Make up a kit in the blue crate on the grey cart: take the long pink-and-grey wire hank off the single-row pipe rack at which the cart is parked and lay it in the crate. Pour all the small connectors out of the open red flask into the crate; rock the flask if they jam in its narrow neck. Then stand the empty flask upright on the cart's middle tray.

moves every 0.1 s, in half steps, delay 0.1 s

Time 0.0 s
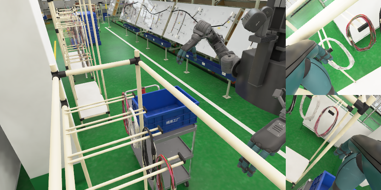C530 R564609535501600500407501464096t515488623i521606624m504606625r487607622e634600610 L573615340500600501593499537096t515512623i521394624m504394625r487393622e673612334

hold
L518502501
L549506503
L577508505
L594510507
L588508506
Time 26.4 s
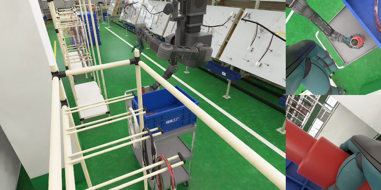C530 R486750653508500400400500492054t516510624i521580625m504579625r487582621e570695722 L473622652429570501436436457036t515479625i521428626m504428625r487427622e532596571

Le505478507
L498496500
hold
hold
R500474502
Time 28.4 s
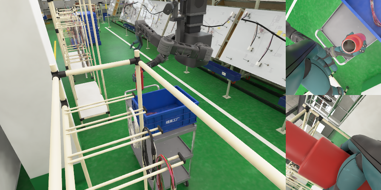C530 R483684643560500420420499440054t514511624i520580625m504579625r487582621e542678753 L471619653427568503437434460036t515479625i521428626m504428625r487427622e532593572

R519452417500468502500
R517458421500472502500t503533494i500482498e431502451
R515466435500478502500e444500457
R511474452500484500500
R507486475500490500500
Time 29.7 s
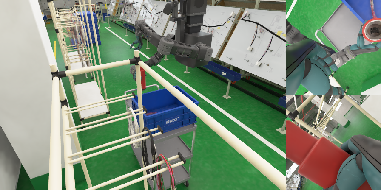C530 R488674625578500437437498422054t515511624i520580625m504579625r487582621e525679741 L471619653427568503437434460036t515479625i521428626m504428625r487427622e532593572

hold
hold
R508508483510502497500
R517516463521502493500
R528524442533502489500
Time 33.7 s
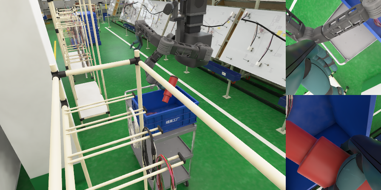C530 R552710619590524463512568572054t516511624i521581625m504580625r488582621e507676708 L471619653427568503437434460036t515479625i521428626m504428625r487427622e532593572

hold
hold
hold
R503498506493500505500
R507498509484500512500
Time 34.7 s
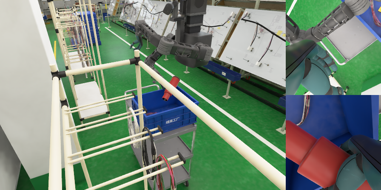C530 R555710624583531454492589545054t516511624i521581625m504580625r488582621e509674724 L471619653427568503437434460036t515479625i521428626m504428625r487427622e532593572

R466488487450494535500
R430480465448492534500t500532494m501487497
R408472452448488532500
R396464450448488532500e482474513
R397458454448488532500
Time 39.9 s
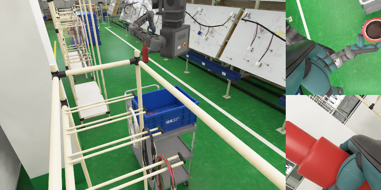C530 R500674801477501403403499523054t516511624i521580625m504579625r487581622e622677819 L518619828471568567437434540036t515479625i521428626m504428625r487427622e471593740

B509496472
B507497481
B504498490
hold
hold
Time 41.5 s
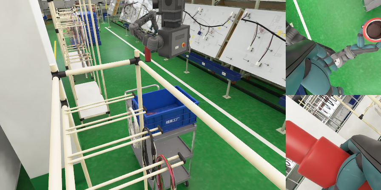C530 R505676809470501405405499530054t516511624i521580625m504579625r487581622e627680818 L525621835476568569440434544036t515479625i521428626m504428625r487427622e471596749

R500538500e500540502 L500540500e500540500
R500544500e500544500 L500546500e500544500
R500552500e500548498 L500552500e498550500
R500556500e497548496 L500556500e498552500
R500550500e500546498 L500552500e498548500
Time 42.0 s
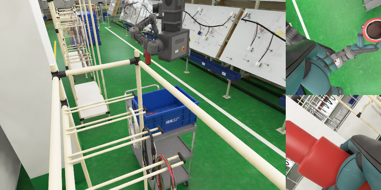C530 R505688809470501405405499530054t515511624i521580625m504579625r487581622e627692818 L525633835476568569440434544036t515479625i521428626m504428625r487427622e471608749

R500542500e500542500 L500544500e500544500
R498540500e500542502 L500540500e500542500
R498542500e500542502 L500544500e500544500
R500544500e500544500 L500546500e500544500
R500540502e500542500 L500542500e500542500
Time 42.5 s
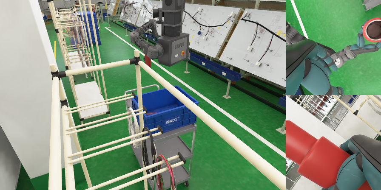C530 R504700809470501405405499530054t515511624i521580625m504579625r487581622e626703818 L525645835476568569440434544036t515479625i521428626m504428625r487427622e471620749

R500540500t501533494m501488497e500542502 L500540500e500542500
R500540500e500542502 L500542500e500544500
R500542500e500542502 L500544502e500544500
R500542500e500542502 L500542500e500542500
R500544500e500544500 L500544500e500544500
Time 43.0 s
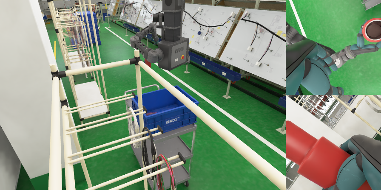C530 R505711809470501405405499530054t515511624i521580625m504579625r487581622e626714818 L525656835476568569440434544036t515479625i521428626m504428625r487427622e471631749

R500542500e500544500 L500544500e500544500
R500540500e500542502 L500542500e500544500
R500542500e500542502 L500544500e500544500
R500544502e500544500 L500544500e500544500
R500542500e500544500 L500542500e500542500
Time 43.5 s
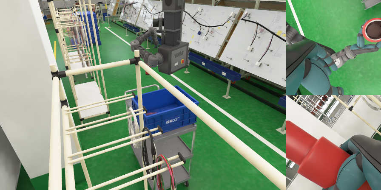C530 R505722809470501405405499530054t515511624i521580625m504579625r487581622e627725818 L525667835476568569440434544036t515479625i521428626m504428625r487427622e471642749

R500540500e500542502 L500542500e500542500
R498542500e500542502 L500544502e500544500
R500542500e500542502 L500542500e500544500
R500542500e500542500 L500542500e500542500
R500540500e500542500 L500542500e500542500
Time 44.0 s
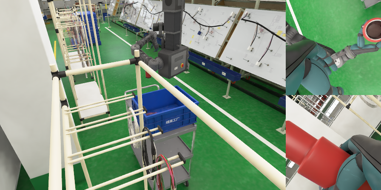C530 R505733809470501405405499530054t515511624i521580625m504579625r487581622e627736818 L525678835476568569440434544036t515479625i521428626m504428625r487427622e471653749

R500542502e500542500 L500544500e500544500
R500540500e500542502 L498542500e500542500
R500542500e500542502 L498544500e500544500
R498544500e500544500 L500544502e500544500
R498542500e500542500 L500542500e500544500
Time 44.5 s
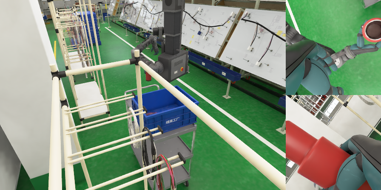C530 R505744809470501405405499530054t515511624i521580625m504579625r487581622e626748818 L525689835476568569440434544036t515479625i521428626m504428625r487427622e471664749

R500540500e500542502 L500540500e500540500
R500536500e503540504 L500538500e502540500
R500532502e503540506 L500534500e504538499
R500524500e501532504 L500524500e502530500
R500516502e500520502 L500516500e502520500
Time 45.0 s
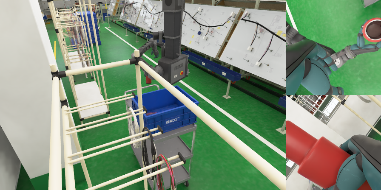C530 R505754809470501405405499530054t515511624i521580625m504579625r487581622e627758819 L525699835476568569440434544036t515479625i521428626m504428625r487427622e471674749

hold
hold
R500500500
hold
hold
R516518482500502500500
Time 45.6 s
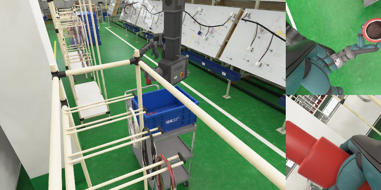C530 R505755809470501405405499530054t515511624i521580625m504579625r487581622e627759819 L525700835476568569440434544036t515479625i521428626m504428625r487427622e472675749

R535536465500506500500
R553554446500508500500 L500502500
R560560437500510500500
R561564433500510500500
R561564433500510500500e568496436
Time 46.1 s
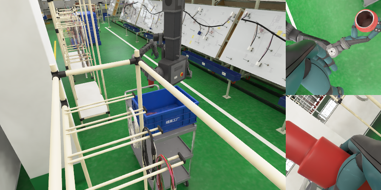C530 R515766798464501407407499536054t515511624i521580625m504579625r487581622e642760806 L525700835476568569440434544036t515479625i521428626m504428625r487427622e472675749

R561564433500510500500e563494435
R563564433500508500500e559492429
R561564433500508500500e552492424
R561564433500508500500e547490421
R561566433500510500500e541488419
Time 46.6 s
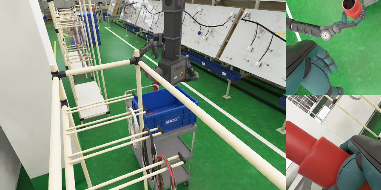C530 R531783780456501410410499544054t515511624i521580625m504579625r487581622e656758787 L525700835476568569440434544036t515479625i521428626m504428625r487427622e472675749

R561566433500510500500
R561566433500510498500
R559566433500510498500
R557564429500510500500
R554566426500512500500
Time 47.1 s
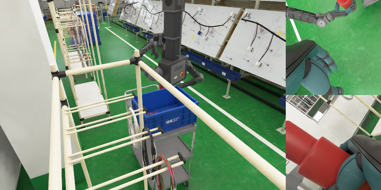C530 R546800763448501415415499552054t515511624i521580625m504579625r487581622e663755765 L525700835476568569440434544036t515479625i521428626m504428625r487427622e472675749

R552568424500514500500e501486419
R548568423500514498500e493488424
R541564419500514498500e483494426
R528560415500514500500e474498427
R502548413500512500500e467504436
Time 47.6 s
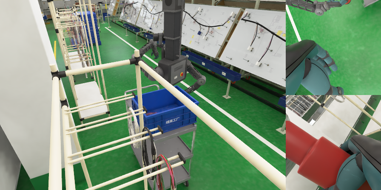C530 R558817743438500422422500562054t515511624i521580625m504579625r487581622e660752744 L525700835476568569440434544036t515479625i521428626m504428625r487427622e472675749

R476532417500508500500
R453516426
R442506431
R436502432
R438502432
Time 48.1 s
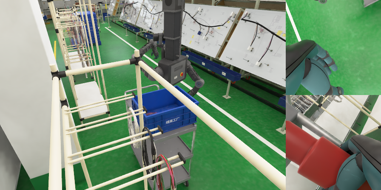C530 R550823723434500425425500566054t515511624i521580625m504579625r487581622e649755733 L525700835476568569440434544036t515479625i521428626m504428625r487427622e472675749

R438502432e456514474
R436502432e454512474
R436502432e452512474
R438504434e454518488
R450516444t503533494e459528508
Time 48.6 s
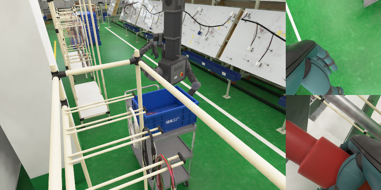C530 R533824705434500425425500566054t515511624i521580625m504579625r487581622e637759727 L525700835476568569440434544036t515479625i521428626m504428625r487427622e472675749

R464532461e456536520
R481546478e457536526
R493550491500500500500e460532530
R500544498e466528529
R500534502e473522526
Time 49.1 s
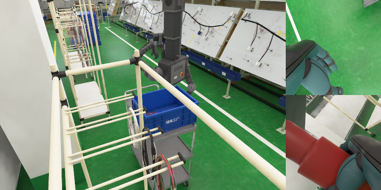C530 R527834698434499425425500566054t515511624i521580625m504579625r487581622e627767733 L525700835476568569440434544036t515479625i521428626m504428625r487427622e472675749

R500520500e486512516
hold
hold
hold
hold
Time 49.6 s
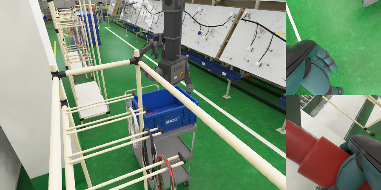C530 R527838698434500425425500566054t515511624i521580625m504579625r487581622e625769735 L525700835476568569440434544036t515479625i521428626m504428625r487427622e472675749

Rt501525497i500486499m500491498r501495499
Rt500509500i500495500m500497500r500498500
R500500500t500499500i500501500m500501500r500501500
Rt500497500i500503500m500503500r500503500
Rt501496500i500505500m500505500r500505500
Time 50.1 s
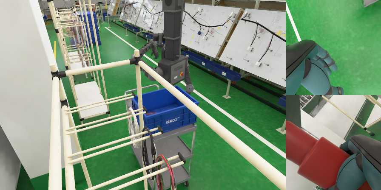C530 R527837698434500425425500566059t515508624i521582625m504581625r487583622e625769735 L525700835476568569440434544036t515479625i521428626m504428625r487427622e472675749

Rt501486500i500517500m500516500r500516500
Rt501480499i500524498m500524499r500523500
Rt500484499i500518499m500520500
Ri500507499
Ri500501500
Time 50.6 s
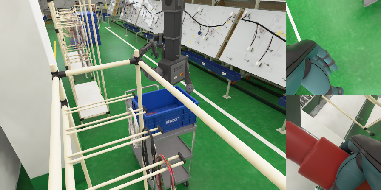C530 R527837698434500425425500566096t515487623i521606624m504606625r487607622e625769735 L525700835476568569440434544036t515479625i521428626m504428625r487427622e472675749

hold
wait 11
R503500504
R519496522
R538492541
R558490556
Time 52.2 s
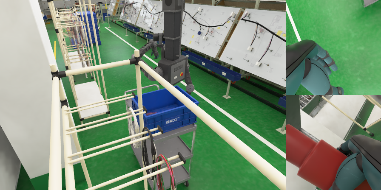C530 R530837702434500425425500566096t515487623i521606624m504606626r487607622e629768737 L525700835476568569440434544036t515479625i521428626m504428625r487427622e471675749

R567486559
R572484552e571480530
R573484544
R566486535
R548490528
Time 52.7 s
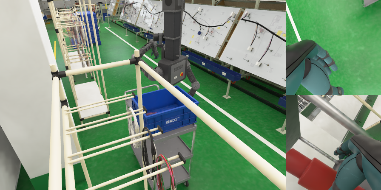C530 R548833715434500425425500566096t515487623i521606624m504606626r487607622e646763743 L525700835476568570440434544036t515479625i521428626m504428625r487427622e471675749

R524494515
hold
hold
R500500498
hold
hold
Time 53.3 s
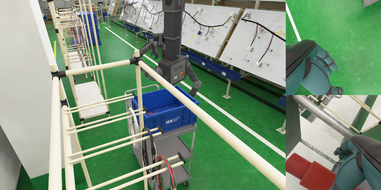C530 R551832717434500425425500566096t515487623i521606624m504606626r487607622e649761744 L525700835476568569440434544036t515479625i521428626m504428625r487427622e472675749

hold
R502502498
hold
hold
hold
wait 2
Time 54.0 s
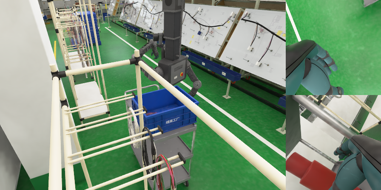C530 R552832716434500425425500566096t515487623i521606624m504606626r487607622e649761743 L525700835476568569440434544036t515479625i521428626m504428625r487427622e472675749

hold
hold
hold
hold
hold
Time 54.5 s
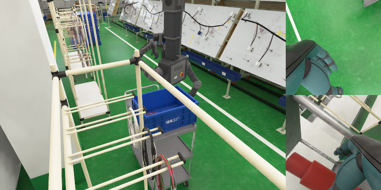C530 R552832716434500425425500566096t515487623i521606624m504606626r487607622e649761743 L525700835476568569440434544036t515479625i521428626m504428625r487427622e472675749

done
